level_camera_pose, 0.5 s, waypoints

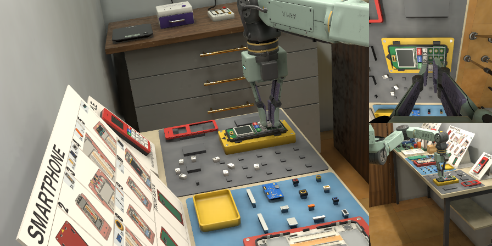R 122 437 992, 0 100 0, 99 1 11, 9. Base. Camera 1259, -6 39 92, 99 14 0
R531609498500600500599501511009 B500500500

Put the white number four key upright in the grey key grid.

R531611498500600500599500511008
